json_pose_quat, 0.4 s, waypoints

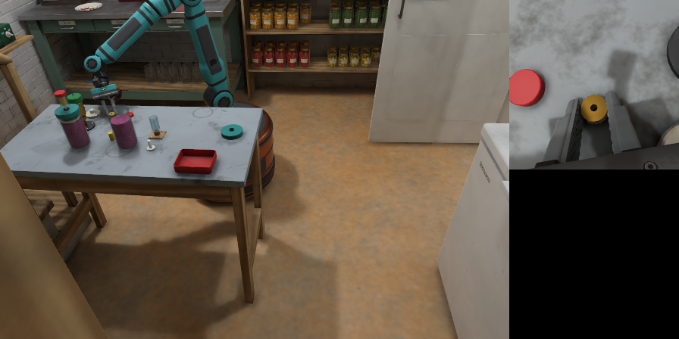R 523 -404 818, 52 31 -80, 51 -86 0, 24. Base. Camera 2002 437 1674, -78 -10 -62, -9 99 -6
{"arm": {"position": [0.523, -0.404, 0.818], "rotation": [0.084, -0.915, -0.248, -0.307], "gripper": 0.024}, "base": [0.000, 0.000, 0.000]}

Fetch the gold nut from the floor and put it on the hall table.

{"arm": {"gripper": 0.044}}
